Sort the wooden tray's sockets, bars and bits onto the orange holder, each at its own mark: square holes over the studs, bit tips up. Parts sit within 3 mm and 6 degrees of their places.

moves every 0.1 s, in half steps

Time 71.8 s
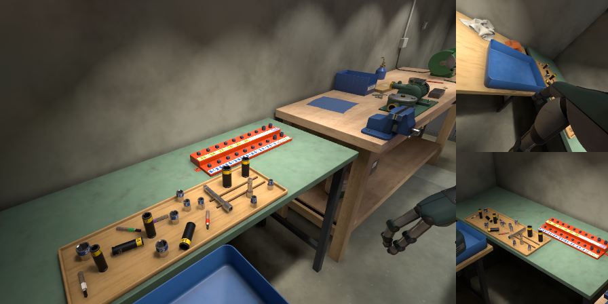C529 R586590325500600499401500511096t515488623i521606624m504606625e573460330

R502500495t500501500i500499500m500499500
R495500504500504500500t500512501i500488501m500488500
R486496522500510500500t500512501i500486501
R470492546500518500500t500514501i500487500m500488500
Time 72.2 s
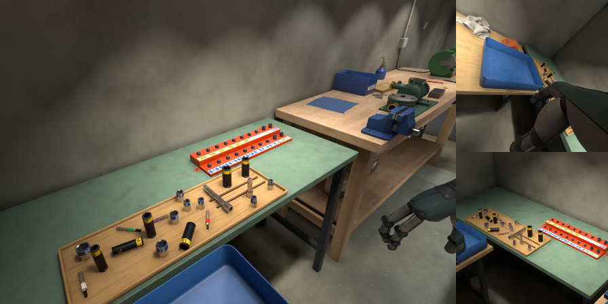C529 R584589329500600499401500516080t515499624i521593625m504595625e574458332

R457488570500524500500t500512500i500490500m500488500
R456488577500526500500t500505500i500495500m500494500
R465488568500520500500t500505500i500496500m500495500
R472488559503516501500t500504500m500499500
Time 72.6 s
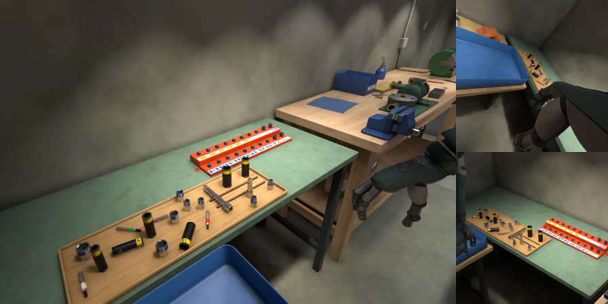C529 R575587344500600499405500532063t515508625i521585625m504587625e580450345

R473490556503516501500t500511500i500493500m500497500
R476490559500516500500t500504500i500497500
R481490559500516500500t500498500i500501500
R481488559500514500500
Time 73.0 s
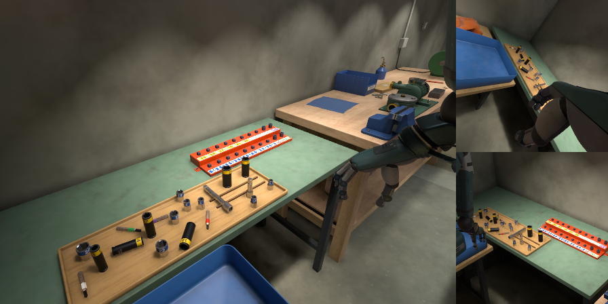C529 R570585356500600499409500542057t515512625i521583625m504585625e585445352

R483490558502514499500
R486488561502514499500
R493488562500514500500
R498488563501514502500
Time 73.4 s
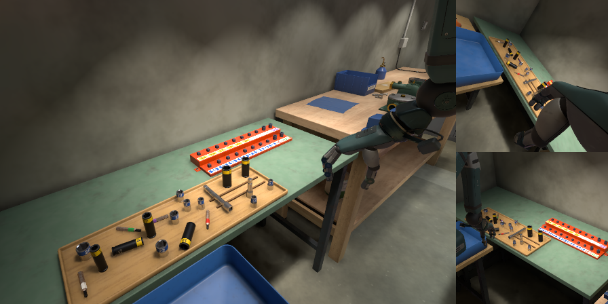C529 R567582369500600499414501552059t515510625i521584625m504584625e591441358

R498488564501514502500
R507488563500516500500
R520490559500516500500
R530488557500516500500
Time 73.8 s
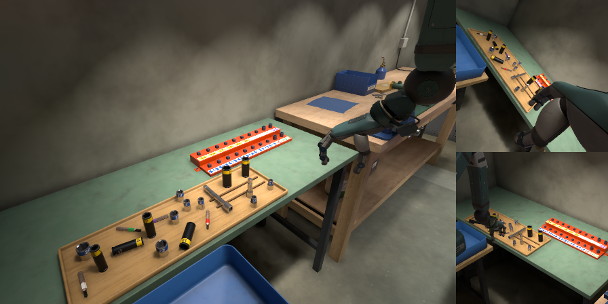C529 R568580382500600499421500561059t515510625i521584625m504584625e596439364

R532488556500516500500
R536488554500516500500
R543486551502516499500
R546484549502516499500
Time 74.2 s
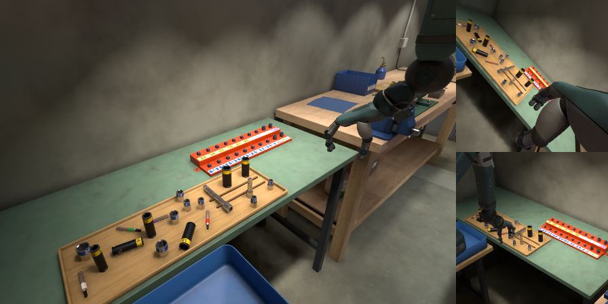C529 R576577393500600499429500570059t515510625i521584625m504584625e603436370

R547484547500518500500
R547484547500518500500
R549482546502516499500
R548482544502516499500
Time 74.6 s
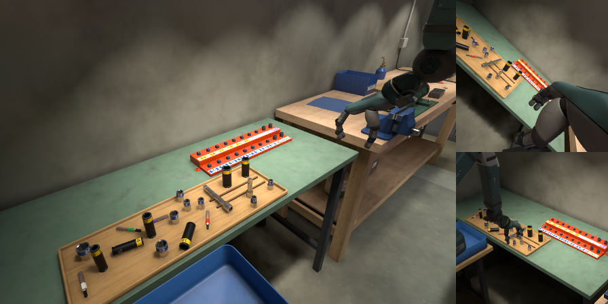C529 R585573403500600500438500578059t515510625i521584625m504584625e611433374

R550480543500516500500
R552478542500516500500
R553478540500516500500
R552476538500516500500
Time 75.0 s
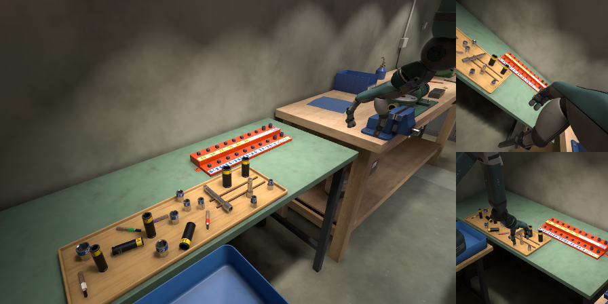C529 R594568411500600499448500585059t515510625i521584625m504584625e620429377

R554476537500516500500
R554474537502516499500
R555474534502514499500
R555474534500514500500
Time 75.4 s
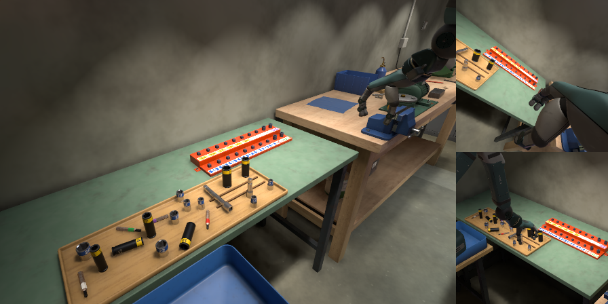C529 R604563418500600500458500591059t515510625i521584625m504584625e628424377

R555472534500516500500
R556472532500514500500
R557472529500514500500
R557472529500514500500
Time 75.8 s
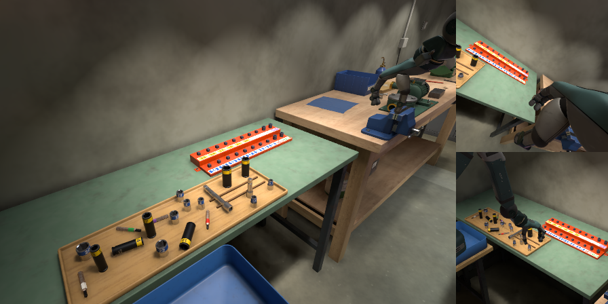C529 R615557425500600500468500595059t515510625i521584625m504584625e636420375

R557470529500514500500
R556470527500514500500
R555472525500514500500
R557472525500512500500
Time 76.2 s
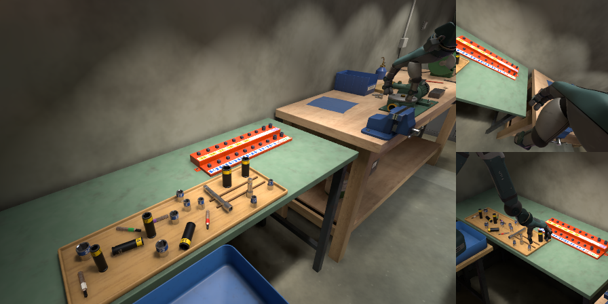C529 R625550431500600499478500598059t515510625i521584625m504584625e642416372

R557470525502512499500
R557470525502512499500
R557472525500512500500
R557470525500512500500
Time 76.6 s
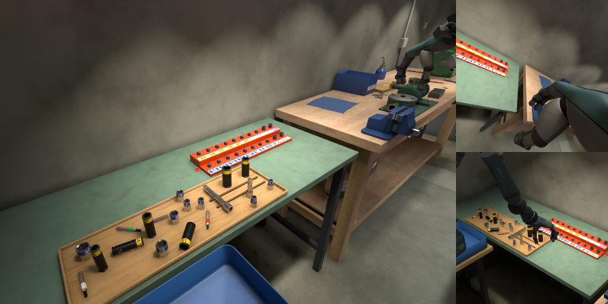C529 R635544436500600500487500599059t515510625i521584625m504584625e648413369

R558470522500512500500
R564466526500514500500
R577458529500516500500
R578458531500516500500
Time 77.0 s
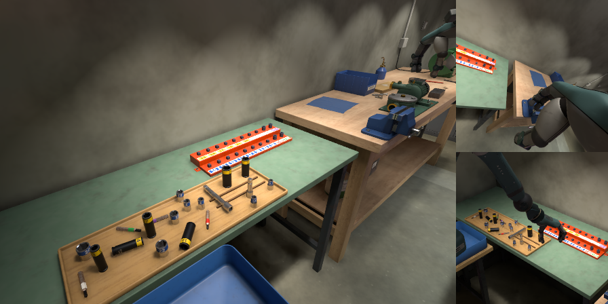C529 R647536442500600500498500600059t515510625i521584625m504584625e653410365

R568464524500514500500
R552474518500510500500
R537484509500506500500
R524492504
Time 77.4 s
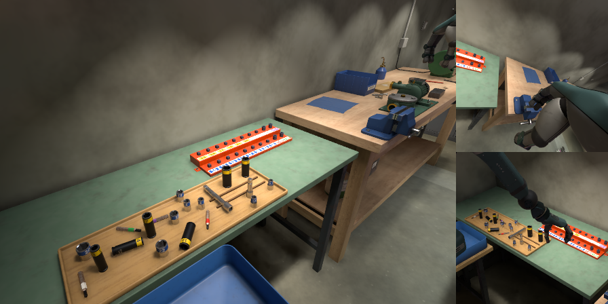C529 R655531446500600500505500600059t515510625i521584625m504584625e656409362

hold
hold
R510500498
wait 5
R509502496500500500500
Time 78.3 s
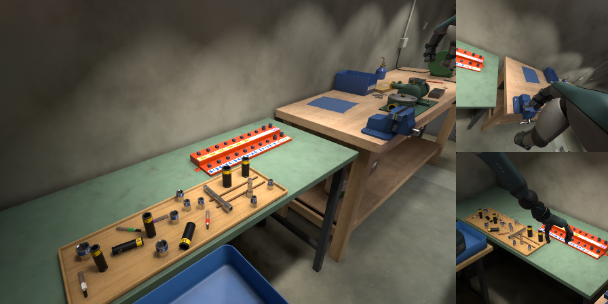C529 R656531446500600500505500600059t515510625i521584625m504584625e657408362

R511502495
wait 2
R508500499
hold
R508502499
R507510497e500512504
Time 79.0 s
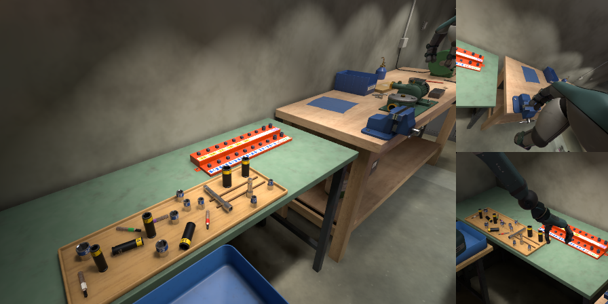C529 R657531446500600500505500600059t515510625i521584625m504584625e657408362

R507522497e500524504
R505534498e499536503
R506542499e500544504
R508550499e500548509
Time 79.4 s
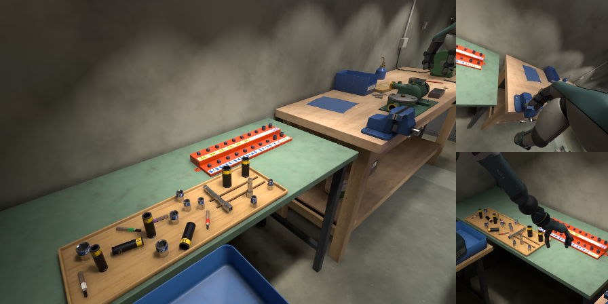C529 R657538446500600500505500600059t515510625i521584625m504584625e657415362

R507554497e501550513
R507550497e500548509
R505544498e500546504
R506542499e499544503
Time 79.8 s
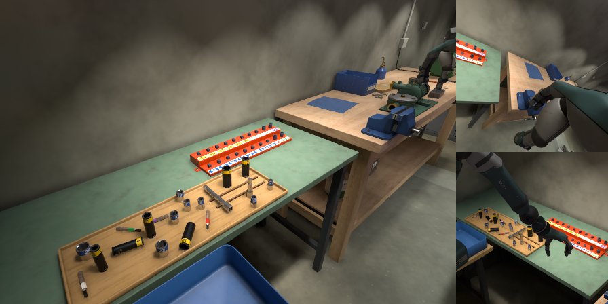C529 R657548445500600499505500600059t515510625i521584625m504584625e657425363

R506542499e500544504
R508540499e499544503
R507542497e501544502
R507544497e500546504
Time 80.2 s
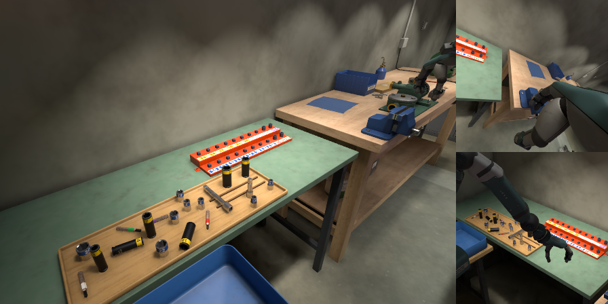C529 R657557446500600500505500600059t515510625i521584625m504584625e657434363

R505542498e500544504
R506542499e500544504
R506542499e500544504
R507542497e500544504
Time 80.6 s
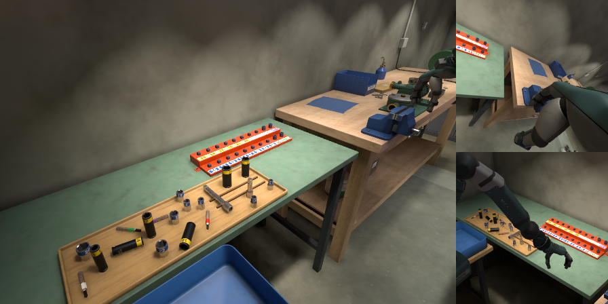C529 R657566446500600500505500600059t515510625i521584625m504584625e657443363

R507540497e501542502
R505542498e499544503
R506544499e500546504
R506542499e501544502
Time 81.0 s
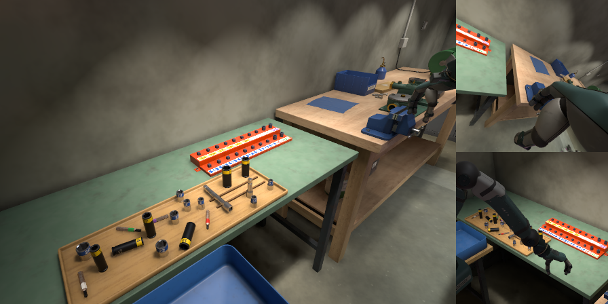C529 R657575445500600500505500600059t515510625i521584625m504584625e657452363

R508540499e500544500
R505534498e500542496
R505526498e500534496
R505516498e500520500
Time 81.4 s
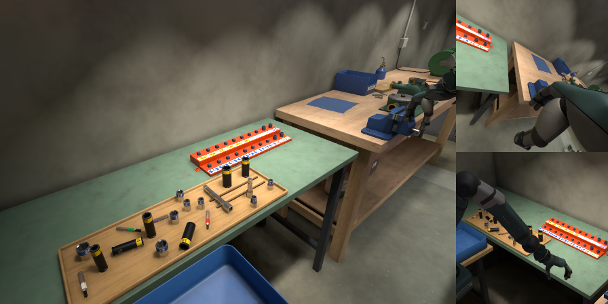C529 R657582445500600500505500600059t515510625i521584625m504584625e657460362

hold
hold
hold
B506500503
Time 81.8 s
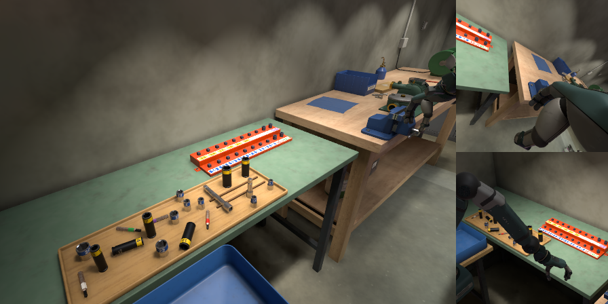C529 R657583446500600500505500600059t515510625i521584625m504584625e657460362

B518500509
B533500517
B545501524
B554502529
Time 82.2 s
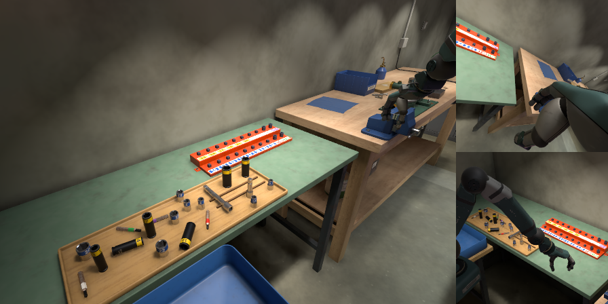C529 R638583454500600500499500600059t515510625i521584625m504584625e645460369

B560502532
R506500498 B563502532
B562502532
B558502530
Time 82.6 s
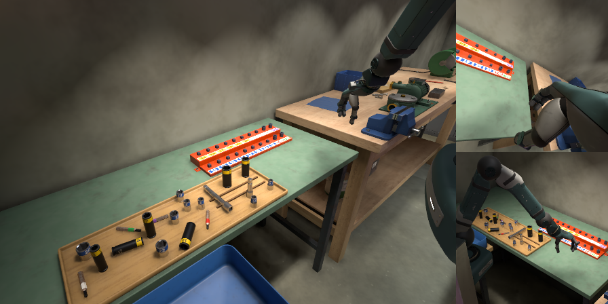C529 R603583467501600500490501599059t515510625i521584625m504584625e620460383

B551501525
B540501519
B527500514
R509500496 B513500507
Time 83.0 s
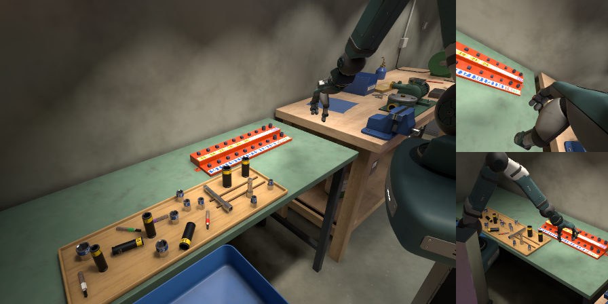C529 R583583473501600500485501599059t515510625i521584625m504584625e602460391

hold
R510500498
hold
hold
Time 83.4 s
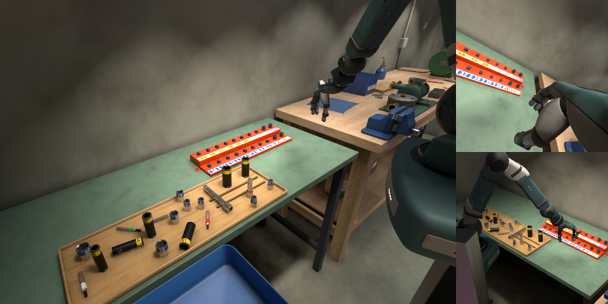C529 R585583474500600500485501599059t515510625i521584625m504584625e601460391

hold
hold
hold
hold
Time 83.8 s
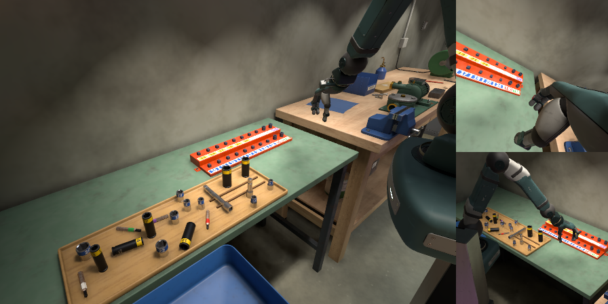C529 R585583474500600500484500599059t515510625i521584625m504584625e601460391

R477498505500496500500
R454496516500492500500
R427498529500488500500
R407502535500484500500
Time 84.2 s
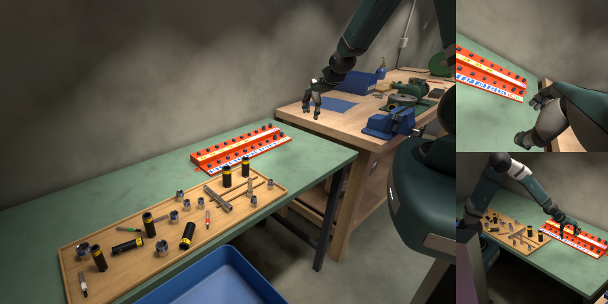C529 R575583478500600499478501597059t515510625i521584625m504584625e598462394

R410506530502484500500
R423506521502488500500
R432506515502490502500
R431510513500490502500
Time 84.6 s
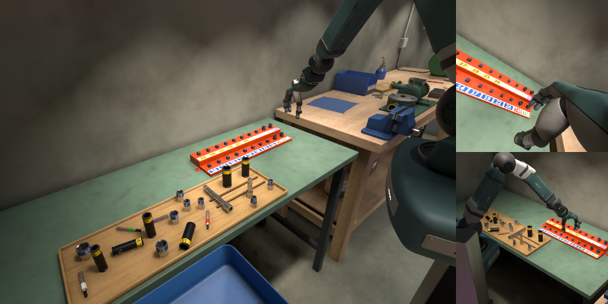C529 R559584484500600500469500595059t515510625i521584625m504584625e592466399

R423518515500488500500
R417524514500486500500
R424526509500486502500
R439522503502488502500
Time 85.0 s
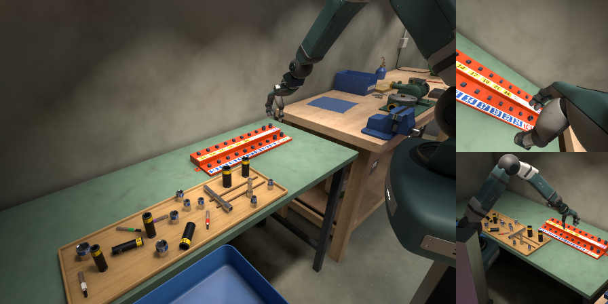C529 R543589487501600499460501591059t515510625i521584625m504584625e584473404

R457514499502492502500
R475510497500496502500
hold
R500502498
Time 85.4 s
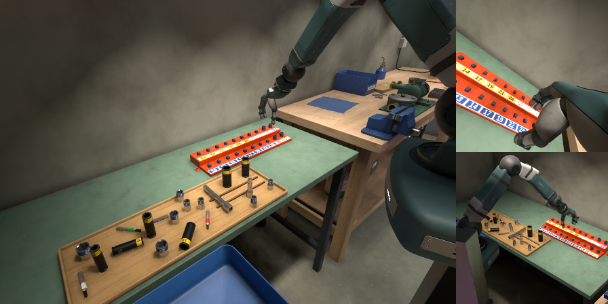C529 R538591487500600500457500590059t515510625i521584625m504584625e581475406

hold
hold
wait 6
R502500500
hold
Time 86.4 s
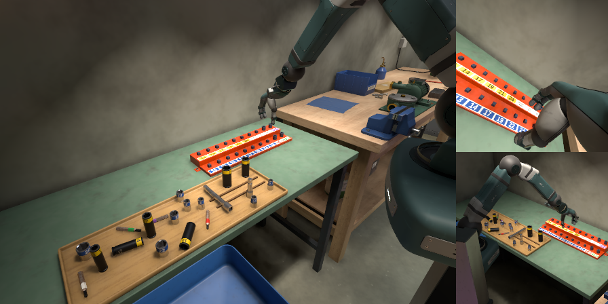C529 R537591487500600500457500590059t515510625i521584625m504584625e581475406

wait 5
Rt500499500i500501500m500499500
Rt500494501i499507501m500488496
Rt500487500i497514500m500471481
Rt500482499i495515499m501465463
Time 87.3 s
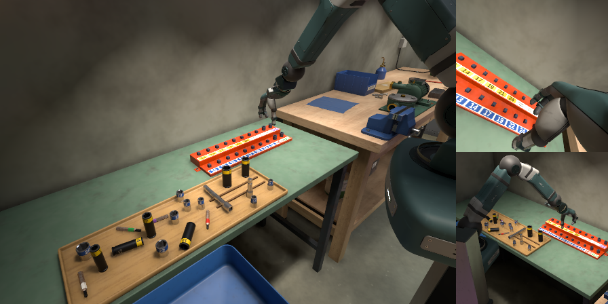C529 R537591487500600500457500590063t515501625i519595626m504562613e581475406

Rt500484498i495514498m502474461
Rm502488473
Ri499504499
Rm500499493
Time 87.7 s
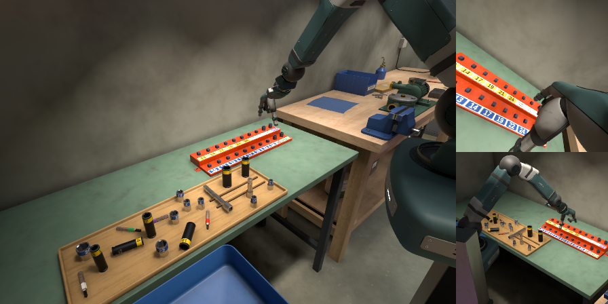C529 R537591487500600500457500590071t515488623i515606624m506543578e581475406

Rm500500495
hold
R504490499t500516502i500489502
R506472499500498500500
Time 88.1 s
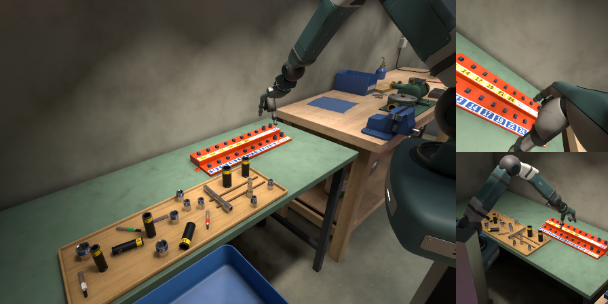C529 R537589487500600500457500590060t515496625i515599625m506543574e581475406

R506462488t500513501i500486501
R503468475500496500500t500508500i500489500
R500486461500496500500t500509499i500490499
R500506453500496500500t500509499i500490499
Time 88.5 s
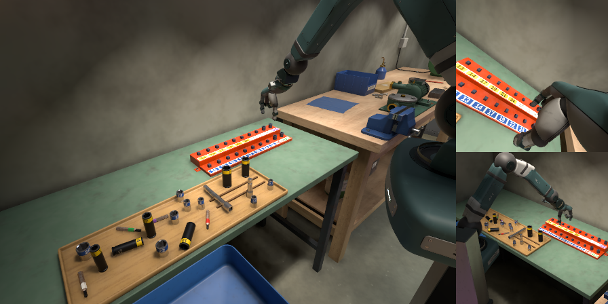C529 R537585481500600500455500589039t515509625i515584625m506543574e582470401

R499518449500494500500t500509500i500488500
R499524449500494500500t500510500i500488500
R499528449500494500500t500510500i500495500
R498534445498494500500t500503500i500496500
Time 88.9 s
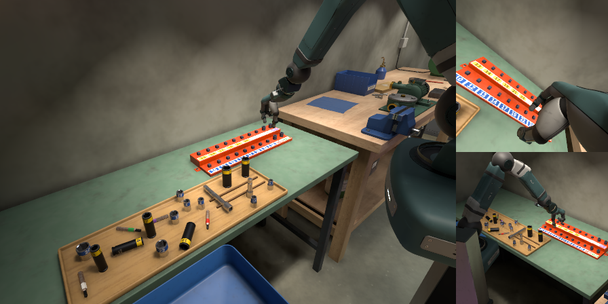C529 R537589472501600500452500587024t515520625i515573625m506543574e582469398

R497548439498494500500t500504499i500493499m500500499
R497564433500492500500t500502500i500498500m500501500
R496578437500492500500t501509499i501493499m500500499
R499588451500494500500t500499500i500501500m500500501
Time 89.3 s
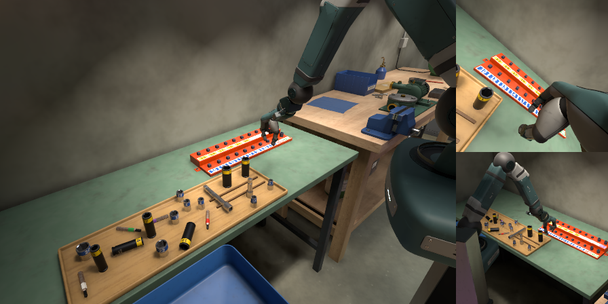C529 R535604458501600500447501584015t516526624i516567625m506543573e577472400

R499584469t500499500
R500570484i499504501
R502552491
R503536495500500500500
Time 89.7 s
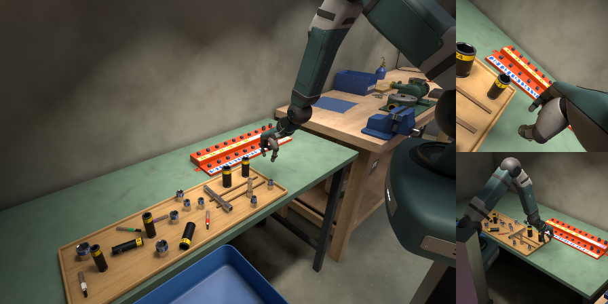C529 R535618454501600499446501584019t515523624i515571626m506543574e571481406

R504520499
hold
hold
hold
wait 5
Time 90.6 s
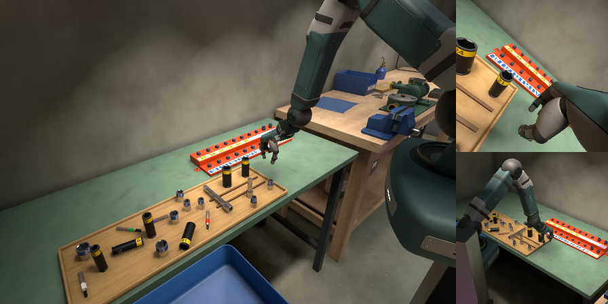C529 R535619454501600499446501584019t515523624i515571626m506543574e570483408

R502486489502496500500i500499500
R501474477503490497500
R498474466505486495500
R499484457505482495500
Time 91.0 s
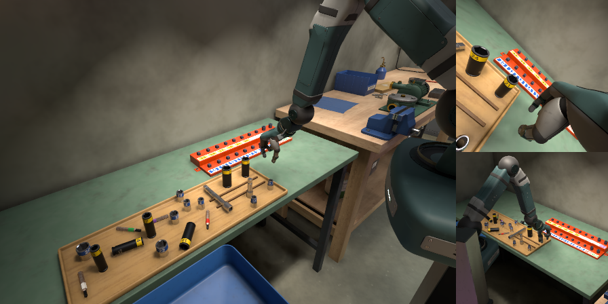C529 R535615449503600502439500579019t515523624i515570626m506543574e571479404

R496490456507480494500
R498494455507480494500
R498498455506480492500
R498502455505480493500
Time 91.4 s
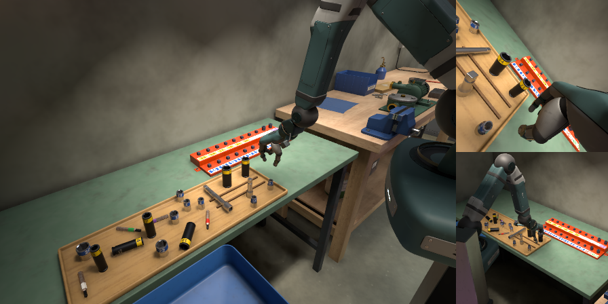C529 R535614442507600507430499571019t515523624i515570626m506543574e569476400

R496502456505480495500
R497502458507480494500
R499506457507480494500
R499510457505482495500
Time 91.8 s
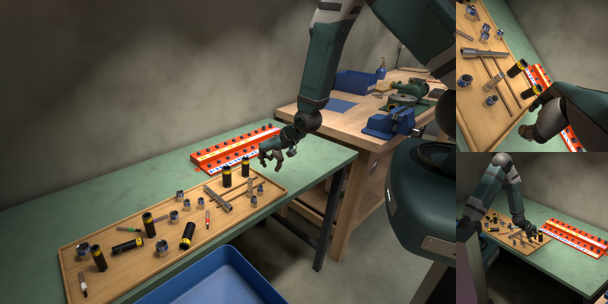C529 R534615433510599513420500560019t515523624i515570626m506543574e567476397

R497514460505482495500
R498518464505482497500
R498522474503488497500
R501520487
